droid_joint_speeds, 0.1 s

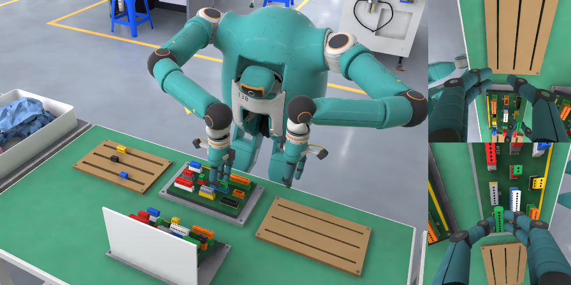R joints 98 24 -77 70 93 -87 -114, 494 31 102, -8 0 -100, -100 0 8, 9, tips 0 -14 145, 12 13 146, -12 13 147. L joints 75 65 -55 109 -90 97 57, 433 226 142, -6 1 -100, 100 -4 -6, 25, tips 0 22 145, 12 -21 146, -12 -21 147. Torso joints 468. Base. Camera 1302 400 880, -73 -35 -58, -44 90 2

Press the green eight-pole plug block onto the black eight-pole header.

[-0.01, -0.41, -0.02, -0.55, -0.07, 0.05, -0.16, 1.00, 0.000, 0.000, 0.000, 0.000, 0.000, 0.000, 0.000, 0.000, 0.000, 0.00, 0.00, 0.00, -0.01, 0.00, 0.00, -0.01, 0.80, 0.000, 0.000, 0.000, 0.000, 0.000, 0.000, 0.000, 0.000, 0.000, 0.000, 0.000, 0.000, 0.00]
